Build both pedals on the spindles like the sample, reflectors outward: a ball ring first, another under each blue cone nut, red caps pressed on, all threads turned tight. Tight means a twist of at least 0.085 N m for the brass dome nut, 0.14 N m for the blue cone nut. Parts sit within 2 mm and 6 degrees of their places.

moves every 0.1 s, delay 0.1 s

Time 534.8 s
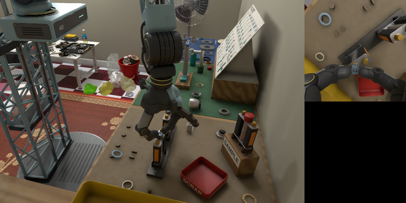C533 R505617389500600500583500556013t500480657i530620662m500517659r470620661e480456454

R500502500500536500500i500496503r500492506e512508516
R500502500500548500500i500496503r500493505
R500502500500550500500i500495503r500494504e516513522
R500503500500549500500
R500503499500549500500i500497502e514514520
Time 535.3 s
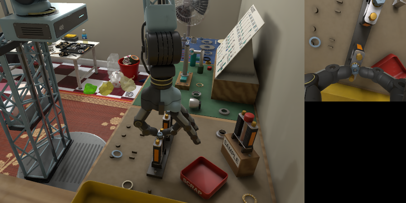C533 R505617389500600500600500491012t500481657i530612667m500517659r470610668e485460461

R500502499500548500500i500496502
R499502499500547500500e512514517
R499503499500546500500
R499503499500546500500e511514516
R499502500500526500500t500501499m500498499
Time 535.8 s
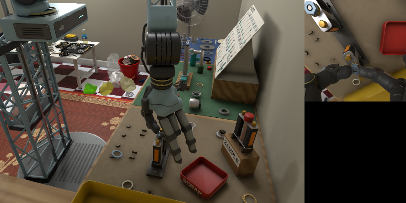C533 R505617389500600500558500418013t500481657i530608669m500517659r470609669e492467470

R499503500500491500500t500501500m500499500
R500502500500465500500t500499500m500501500e492490489
R500502500500455500500
R500502500500453500500t500498500m500502500e489487485
R500502500500452500500t500498500
